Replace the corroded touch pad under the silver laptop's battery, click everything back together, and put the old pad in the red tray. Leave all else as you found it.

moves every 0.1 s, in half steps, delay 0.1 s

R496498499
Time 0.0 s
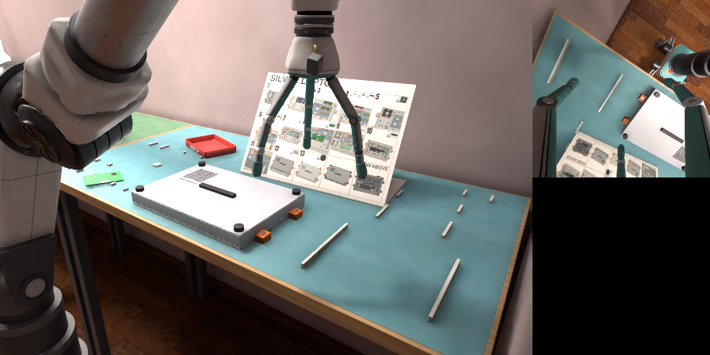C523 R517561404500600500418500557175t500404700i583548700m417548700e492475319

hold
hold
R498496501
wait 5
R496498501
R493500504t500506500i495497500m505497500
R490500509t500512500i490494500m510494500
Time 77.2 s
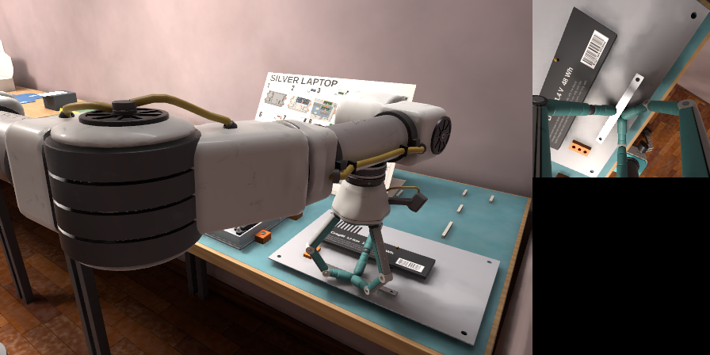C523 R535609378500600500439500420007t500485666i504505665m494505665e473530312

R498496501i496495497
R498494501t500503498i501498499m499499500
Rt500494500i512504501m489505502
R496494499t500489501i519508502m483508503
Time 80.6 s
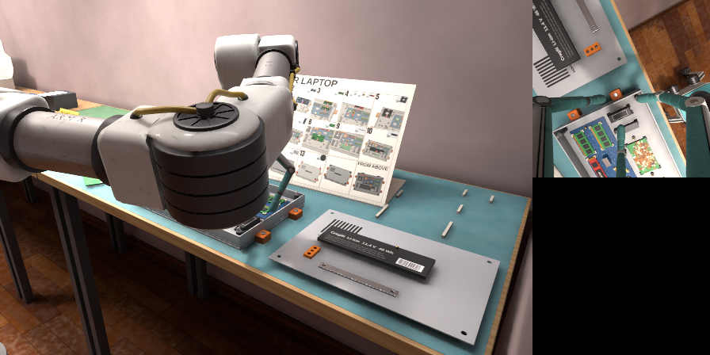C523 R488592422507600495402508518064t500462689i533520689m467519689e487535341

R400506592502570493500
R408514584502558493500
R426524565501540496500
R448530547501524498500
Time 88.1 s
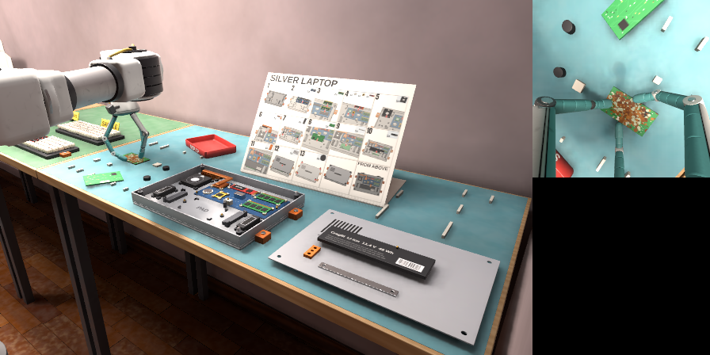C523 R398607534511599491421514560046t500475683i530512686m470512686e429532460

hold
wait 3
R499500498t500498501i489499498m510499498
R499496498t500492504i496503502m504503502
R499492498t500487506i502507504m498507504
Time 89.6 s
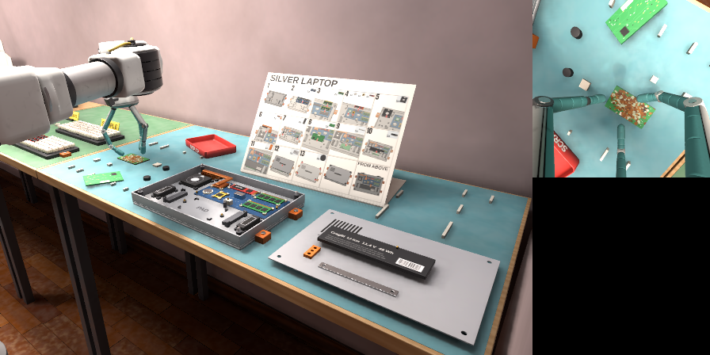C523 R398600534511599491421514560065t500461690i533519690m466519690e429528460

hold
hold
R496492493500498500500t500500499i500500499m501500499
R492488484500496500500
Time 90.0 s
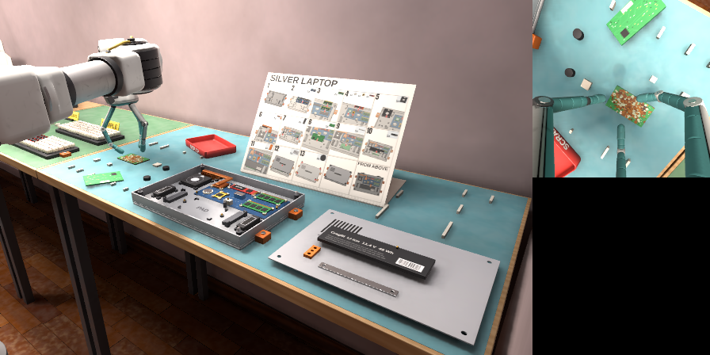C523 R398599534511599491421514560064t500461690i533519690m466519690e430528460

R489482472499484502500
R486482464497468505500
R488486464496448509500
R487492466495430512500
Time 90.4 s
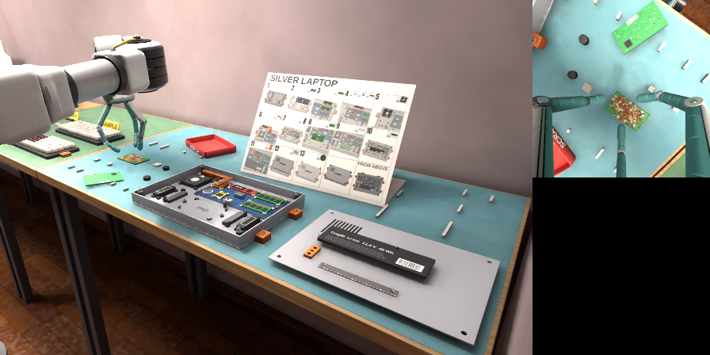C523 R396597529510599492412513546064t500461689i533519689m467519689e435526458

R488496470495420512500
R489498474495416512500
R490498476495416514500
R491498475495414514500
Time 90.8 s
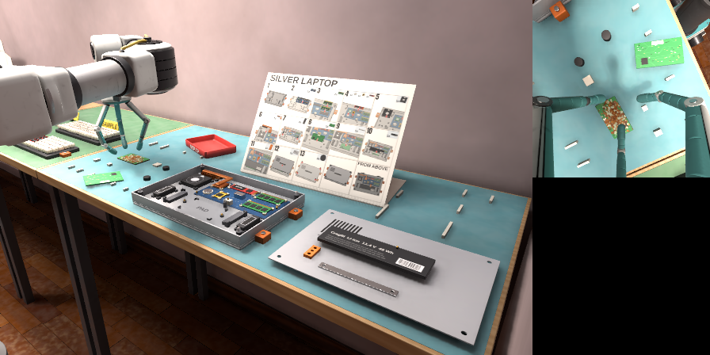C523 R394596524506600493400506498064t500461689i533519689m467519689e440527455

R491498475497414513500
R490498476499414511500
R490498476499414511500
R490498476501414512500
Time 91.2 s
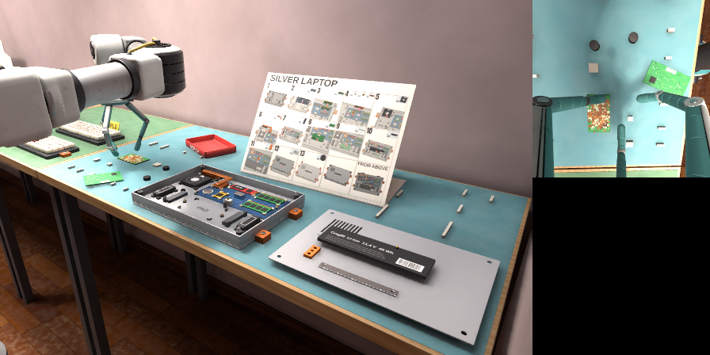C523 R393596520502600494414499449064t500461689i533519689m467519689e444528453

R491498475501414512500
R491498475503414512500
R490498476503414510500
R490500476503414510500
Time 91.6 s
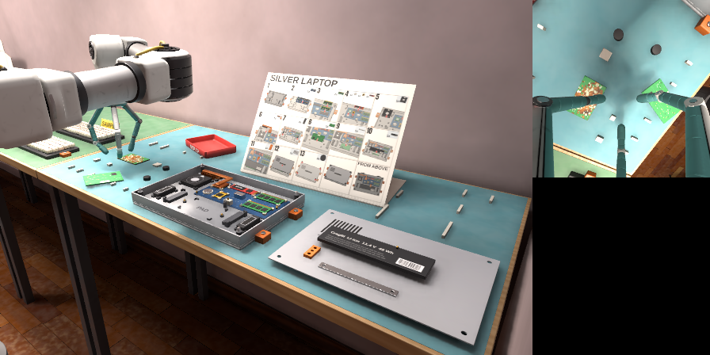C523 R391596516498600496451495413064t500461689i533519689m467519689e449530450

R489500474504414509500
R491498473505414511500
R491498475507414511500
R490498476507414511500
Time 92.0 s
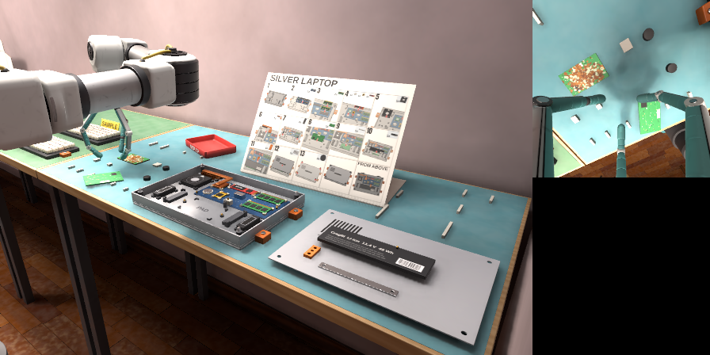C523 R390596512494600496501497400064t500461689i533519689m467519689e453532448

R490498476508414508500
R490498476508414508500
R491498475510414508500
R491500475511414510500
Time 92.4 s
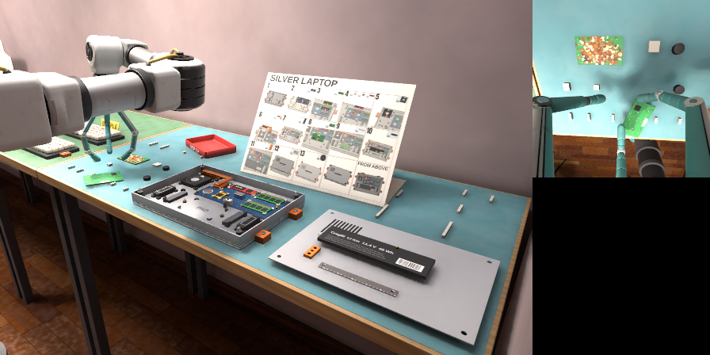C523 R388596508490599498551503414064t500461689i533519689m467519689e456534445

R491498475511414510500
R490498476511414510500
R490498476512414507500
R490500476515414509500
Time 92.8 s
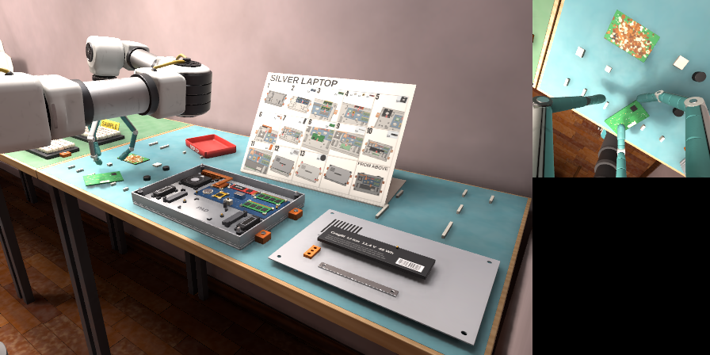C523 R387596504486599498586512451064t500461689i533519689m467519689e459536443

R490498476517416508500
R491498475517416508500
R489498474516416506500
R489500474516416506500
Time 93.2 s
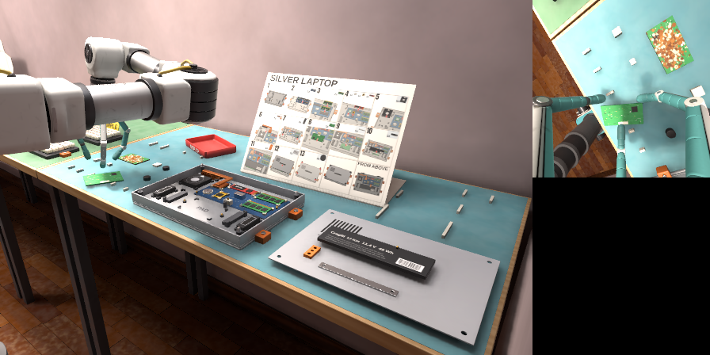C523 R385596500482598500598518501064t500461689i533519689m467519689e462539440

R489502472516420506500
R487504468516428506500
R486510464514448505500
R485516465509466502500
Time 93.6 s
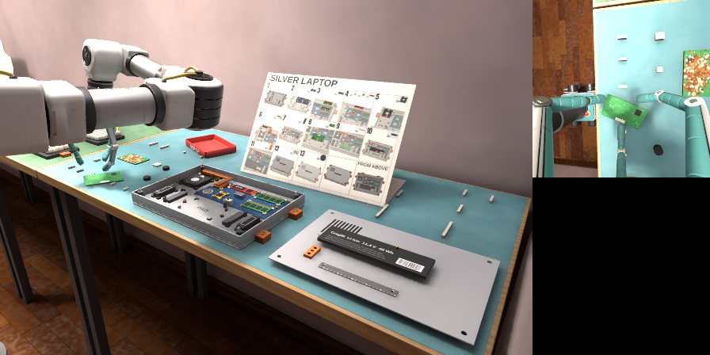C523 R383597495478598501588519544064t500461689i533519689m467519689e465542436

R487518473
R492514484500492500500
R496508493
hold
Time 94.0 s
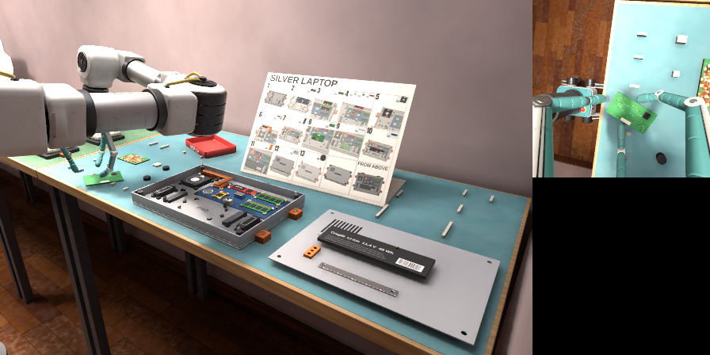C523 R382600491478597501584519551064t500461689i533519689m467519689e466544435

hold
hold
R503506495504502501500
R506514492507504504500
R506522492507504504500
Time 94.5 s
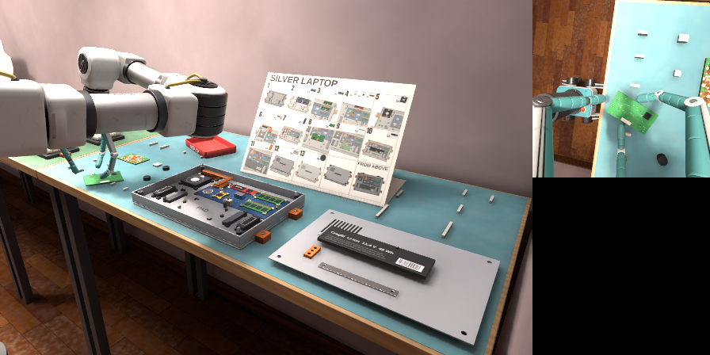C523 R382601490477597502584519550064t500461689i533519689m467519689e467545433

R503524495505502503500
R498522499
R496516499502500499500
hold
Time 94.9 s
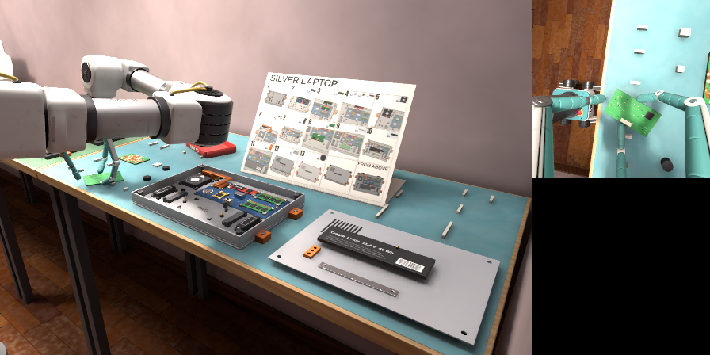C523 R383605490476597505584519550064t500461689i533519689m467519689e468548431

R498504501
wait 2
Rm499501501
Rm498501501
hold
Rm498502502
hold
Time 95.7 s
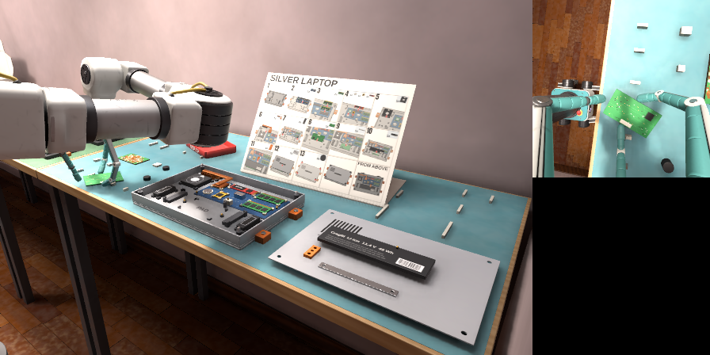C523 R383605490476597505585518550063t500461689i533519689m467518688e468548431

Rt500503492i497499492m501500493
R498502501t500503499i497498499m502499499
R499502502t500507500i491495499m509495498
Rt500513496i485491495m516491494
Rt500516492i480489491m520489490
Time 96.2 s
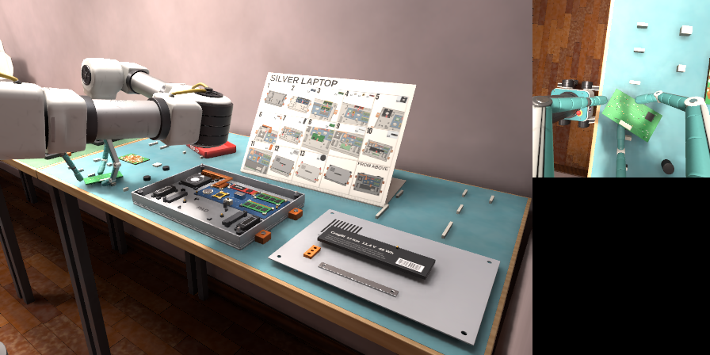C523 R383606490476597505585519550044t500470686i524514685m476514684e468548431

Ri487493492m513493492
Rt500504496i495497496m505497496
hold
Rt500504483i499500484m503498484
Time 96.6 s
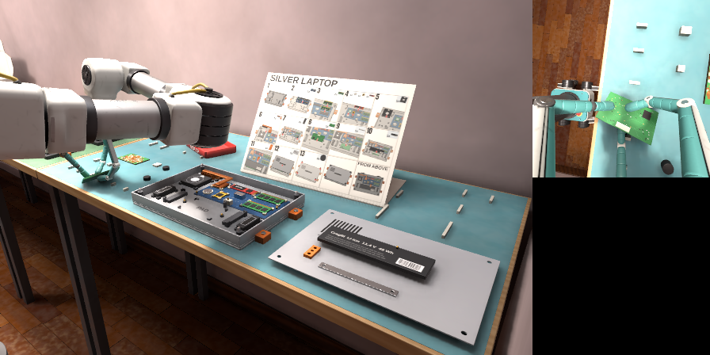C523 R383606490476597505585519550020t500480678i512507677m487508677e468548431

R501500502t500508486i496498486m506496486
R503498505t500498496i509505500m492505500
R509498512t500500503i503502503m497502503
R513498517t500494502i507505502m492505502
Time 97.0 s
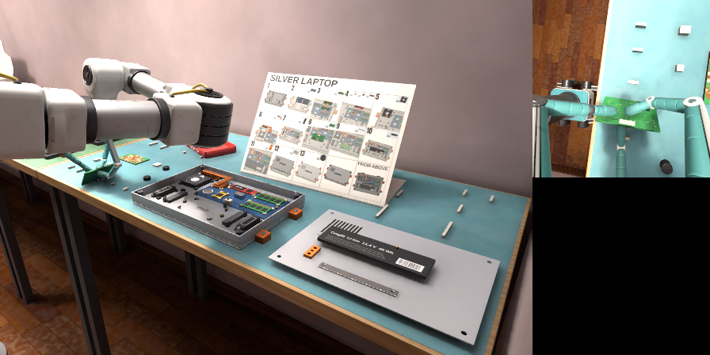C523 R384606491476597505585519550023t500482668i516509670m484509670e469548431

R510498514t500491499i507505497m493504497
Rt500485504i513507504m487507504
R499498502t500487509i511506509m489506509
hold
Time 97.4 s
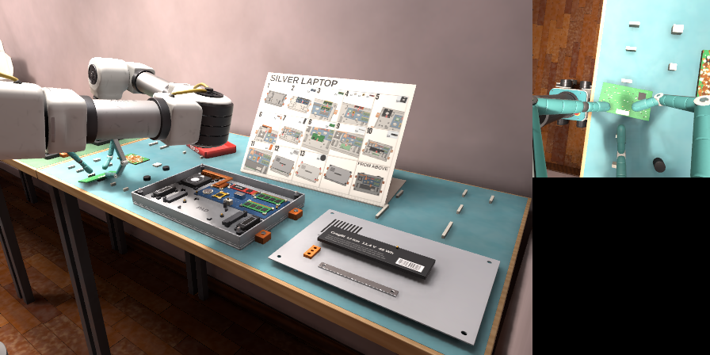C523 R386606493476597505585519550049t500468672i527515673m473515672e469548431

R498498499t500498503i502501503m498501503
R498492499t500495514i505503514m495503514
R498484499t500491523i508505523m492505523
R496474499501498498500i507504520
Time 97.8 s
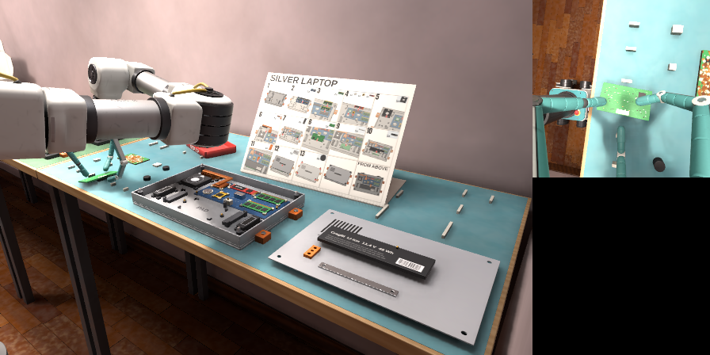C523 R386605493476597505585519550067t500460690i535520690m466519689e469547431

R493466498502496493500t500495509i503502509m495503511
R487470497503490487500i501500502m494503505
R482470496507484480500
R476478496509476471500m500499500
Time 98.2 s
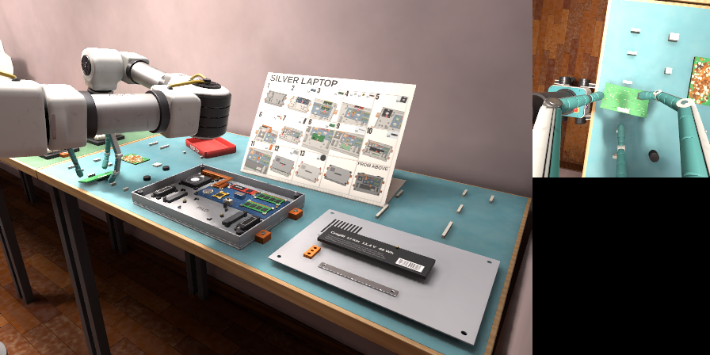C523 R385600493482598506583512555077t500455699i539522699m460523701e467542434

R474484496510472466500m502499499
R474488494507472465500
R474490494505474465500
R478490495504478470500
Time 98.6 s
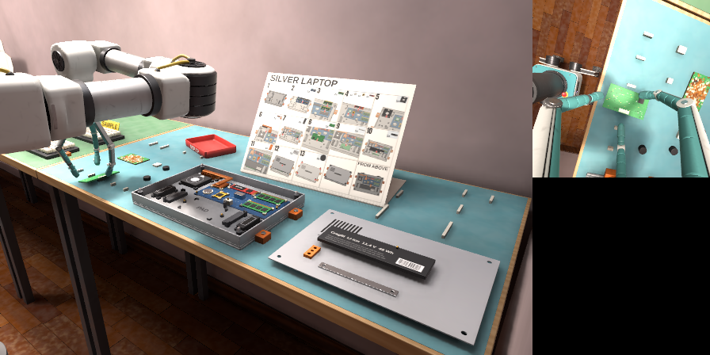C523 R382598493500600510573493568076t500455699i539522699m462522700e459534443

R482494496504482476500
R489496499502490485500
hold
hold
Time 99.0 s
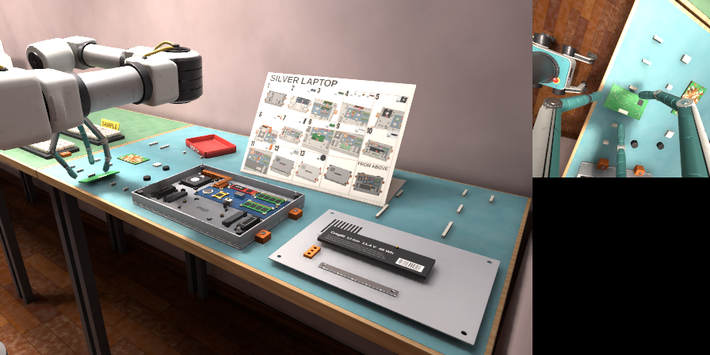C523 R381597492511599512567484573076t500455699i539522699m462522700e453529447

R498498499
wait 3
R498508501
R498518501
R499528502
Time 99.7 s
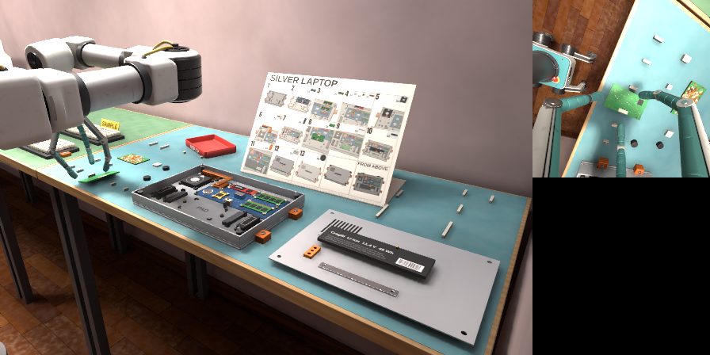C523 R381598492511599512567484573076t500455699i539522699m462522700e453530447

R501528504
R504520509
R510510514
R513502519
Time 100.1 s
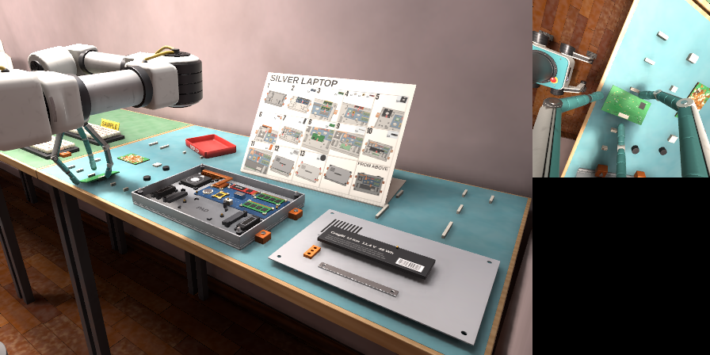C523 R382602493511599512567484573076t500455699i539522699m462522700e454532447

R516500523
R517498526
R520498528
R520498530
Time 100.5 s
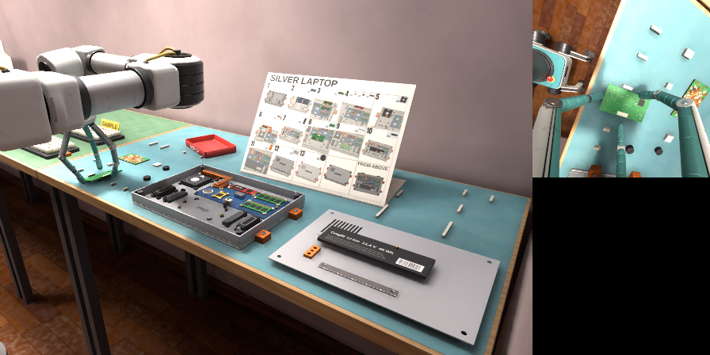C523 R385603498511599512567484573076t500455699i539522699m462522700e455532446

R520498530
R520498530
R520498530
R520498530
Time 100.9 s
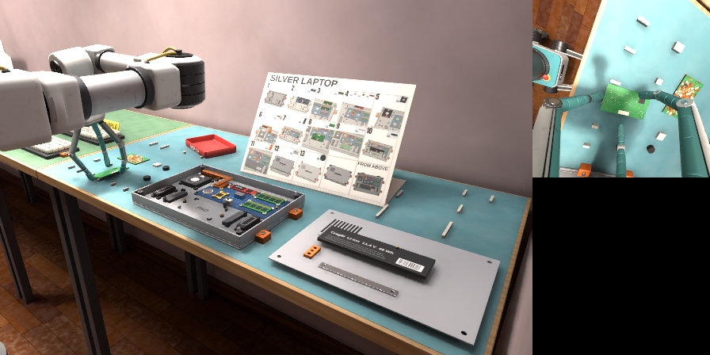C523 R389603503511599512567484573076t500455699i539522699m462522700e455532446

R520496528
R513492519
R507488511
R499480504499500502500
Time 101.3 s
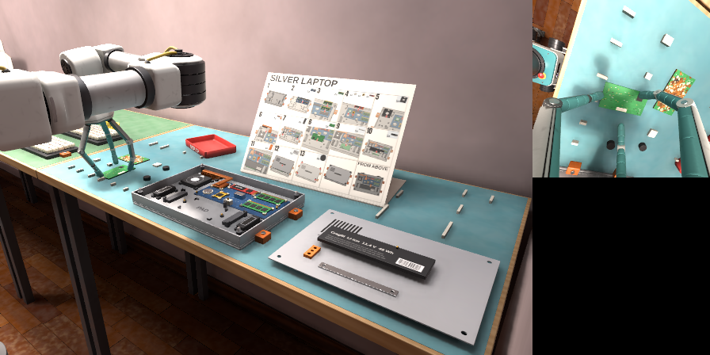C523 R392602507511599512567484573076t500455699i539522699m462522700e455532446

R496474501495500505500
R496478501488502511500
R498488501483504515500
R498496501478506520500
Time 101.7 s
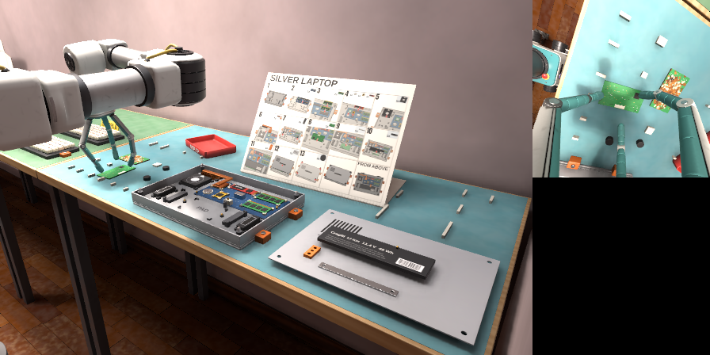C523 R392599507506600507568490573076t500455699i539522699m462522700e456532446

R496498501478506520500
R496498501480504520500
R496498501484504517500
hold
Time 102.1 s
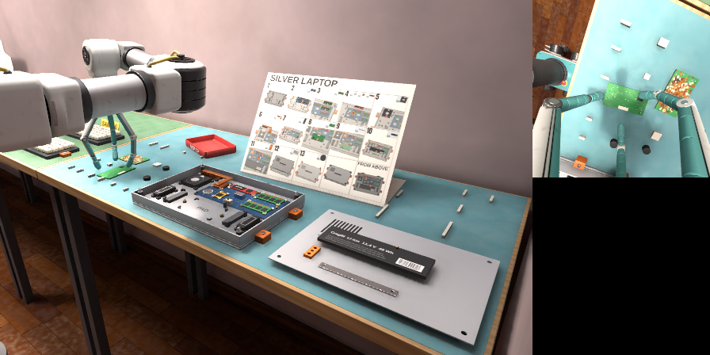C523 R391598507494600495570508571076t500455699i539522699m462522700e455536446

hold
R498498499498500501500
hold
hold
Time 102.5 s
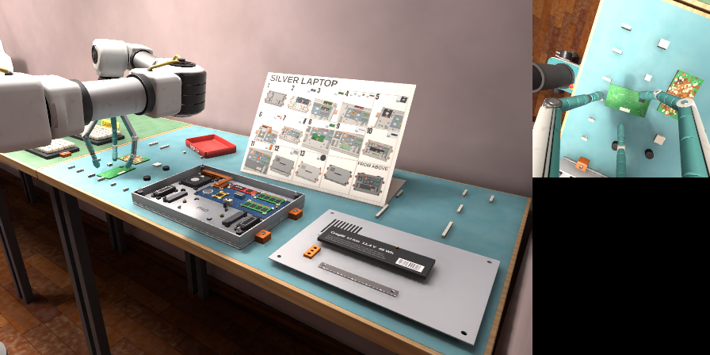C523 R391598507491599492570512570076t500455699i539522699m462522700e455536446

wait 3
R498500499
hold
hold
R495500497500492500500t500505494i496498494m505498490
R491500496500484500500
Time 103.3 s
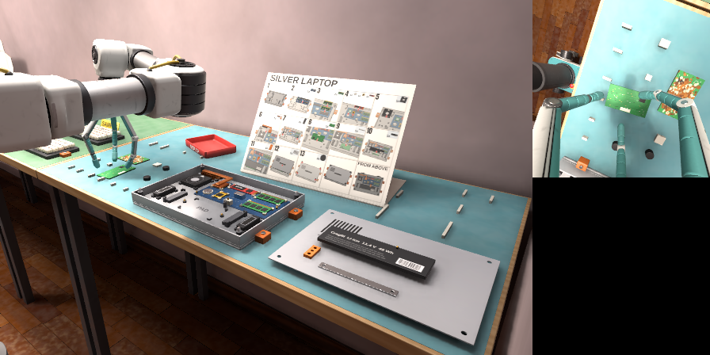C523 R391599507491599491570512570075t500455699i539522699m462522699e455536446

R486502493500472500500t500505495i496498497m502499497
R483504492499464498500t500505498i494497498m504497501
R485510491499466498500t500501496i499499495m500500498
R490514494500474500500t500503500i495497499m505497497
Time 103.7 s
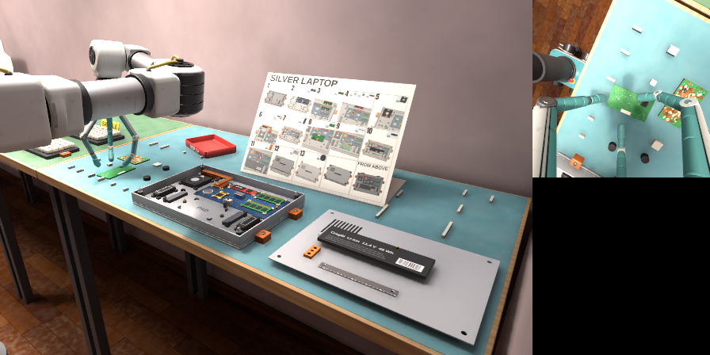C523 R389599505493599490557512581060t500463692i532518693m468518693e453536447

R493514498t500507498i492495498m509495495
R496510499t500499498i502501498m498501498
Rm495503499
R498502499t500494499
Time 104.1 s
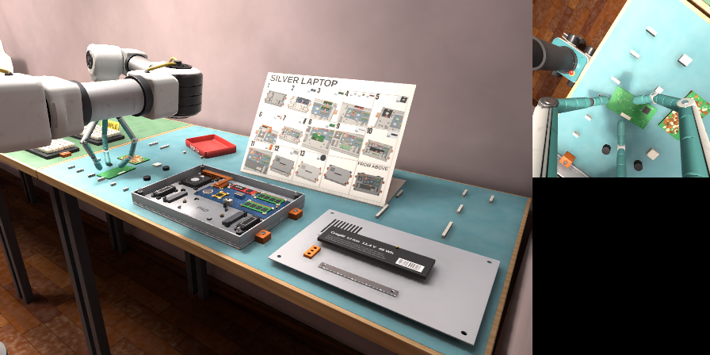C523 R389602505493599489550512585054t500465689i528516690m472516688e453538447

R498500499
hold
hold
R498504499
R498510501
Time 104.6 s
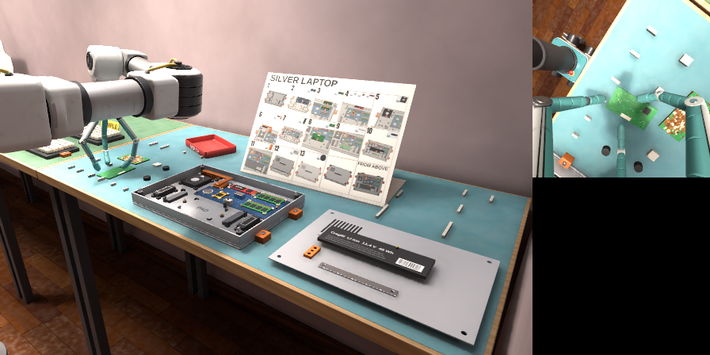C523 R389602505493599489550512585063t500462689i533519689m467519689e453538447

R498518501
R498522501
R498520499
R498514499
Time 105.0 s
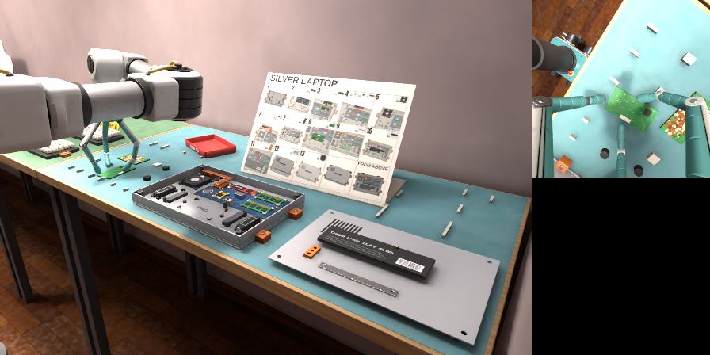C523 R389605505493599489551513585063t500462689i533519689m467519689e453540447

hold
R496502501
hold
hold
